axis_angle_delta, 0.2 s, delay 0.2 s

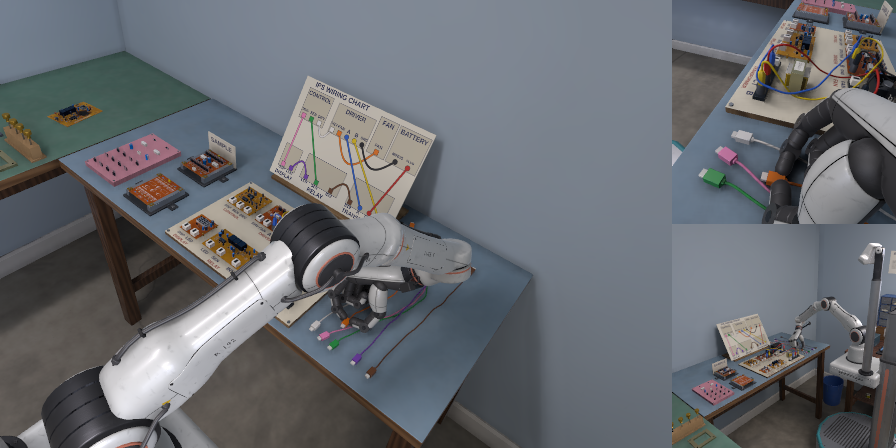R 588 -28 818, -44 3 -90, 7 100 0, 0, tips 26 48 154, 30 76 157, 9 61 93, -14 58 83, -30 58 75. Base. Camera -9 -363 1719, 62 42 -66, 63 -77 11

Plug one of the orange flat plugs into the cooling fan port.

position: 0.0 0.1 0.3; rotation: 0.95 0.30 -0.08 0.2; thumb: 0.0 1.4 -0.5; index: 0.0 -1.3 -0.8; middle: 0.0 0.2 -0.3; ring: -0.1 0.3 -0.3; little: 0.0 0.1 -0.2
base: 0.0 0.0 0.0
